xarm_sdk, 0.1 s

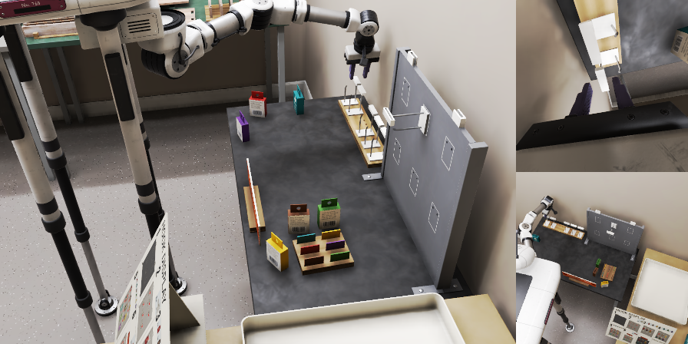R 907 200 856, 4 26 -96, -99 15 0, 38. Base. Camera 173 -1351 1769, 17 76 -62, 97 -26 -5
arm.set_servo_cartesian([906.7, 199.5, 855.7, -180.0, 15.2, -98.4])
arm.set_gripper_position(292)
base.move(0.0, 0.0, 0.0)

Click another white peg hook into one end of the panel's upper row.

arm.set_servo_cartesian([906.4, 204.5, 840.7, -180.0, 15.2, -98.4])
